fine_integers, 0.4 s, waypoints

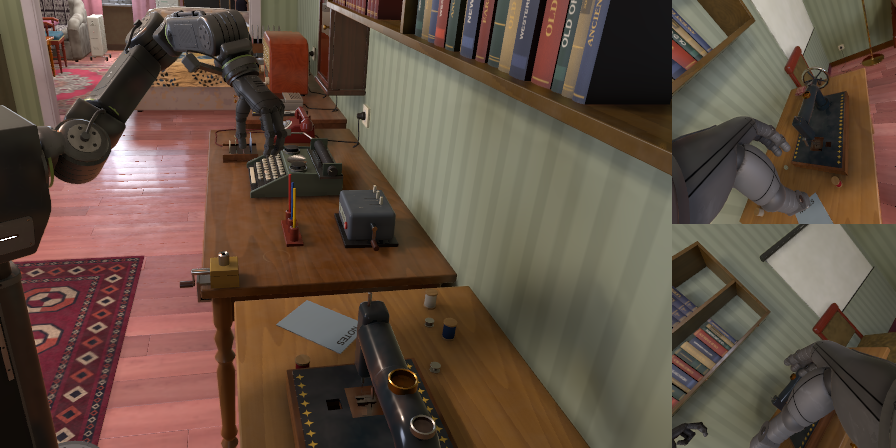R 408 -39 485, -3 100 -3, 100 3 -4, 81, tips 13 -10 103, 18 89 104, 3 90 105, -11 90 102, -24 88 86. L 359 415 448, 4 -8 -100, -99 -14 -3, 51, tips 13 -6 105, 20 -68 105, 5 -72 105, -8 -33 56, -18 -33 50. Camera 1066 -144 741, -61 66 -44, 72 69 5
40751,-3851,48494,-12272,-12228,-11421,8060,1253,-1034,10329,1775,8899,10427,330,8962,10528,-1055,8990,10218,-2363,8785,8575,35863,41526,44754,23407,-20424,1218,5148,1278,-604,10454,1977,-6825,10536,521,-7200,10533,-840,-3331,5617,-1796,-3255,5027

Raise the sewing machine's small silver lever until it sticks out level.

40744,-3886,48494,-12265,-12233,-11421,8060,1252,-1034,10330,1776,8898,10428,329,8961,10529,-1056,8989,10218,-2363,8785,8576,42304,44018,34973,25338,-16747,3947,4019,1280,-1074,10459,1975,-6457,10528,520,-6501,10536,-842,-3338,5597,-1774,-3228,5024
